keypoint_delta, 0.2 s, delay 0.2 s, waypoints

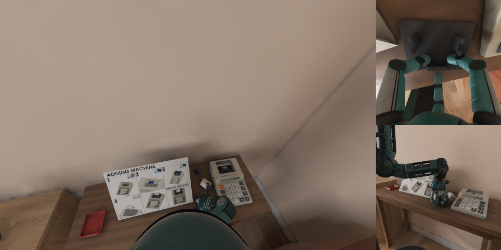R 103 833 164, 2 100 -1, 82 -3 -57, 40, tips 0 -27 152, 25 14 153, -25 14 152. Base. Head 3 45. Camera 858, 0 70 71, 100 0 0

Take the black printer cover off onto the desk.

R499488501497500502504499497t500495502i500500500m499501500 B500500500
